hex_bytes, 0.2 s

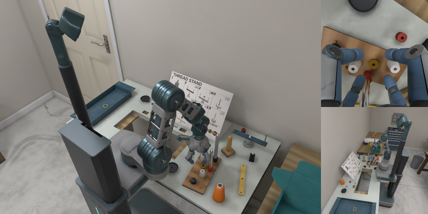R 119 1120 906, 0 100 1, 81 -1 59, 60, tips 0 -40 158, 40 0 157, 0 40 158, -40 0 157. Base. Camera 1206, -4 65 76, 100 7 0

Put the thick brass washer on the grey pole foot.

7DC81A89B80080180EA788008377FA7BE8007F28007BE7F38428007F2800800800
